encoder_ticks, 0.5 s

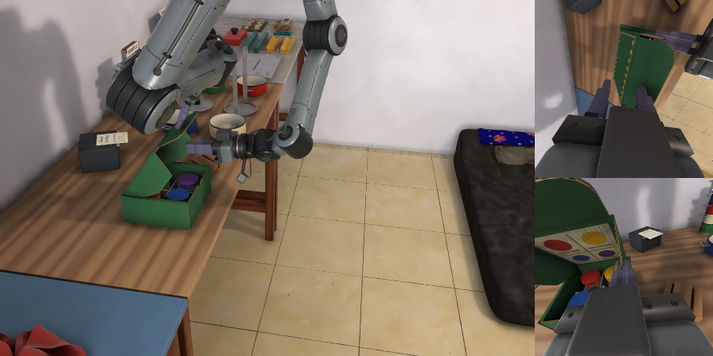R joints -17 5 -61 61 72 21 34, 284 -93 138, 99 -4 -12, -4 -100 0, 2. L joints 35 18 -103 114 65 -97 -54, 305 -8 262, 40 -1 -92, -92 4 -40, 46. Torso joints 690. Base. Camera -86 1044 775, 12 -84 -53, -99 -15 0
1852,2110,1357,2739,2867,2291,2438,2,2441,2249,871,3340,2784,941,1436,46,690,0,0,2048

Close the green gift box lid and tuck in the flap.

1853,2112,1356,2747,2865,2285,2433,0,2165,2190,1188,3226,2738,1023,1172,47,690,0,0,2048
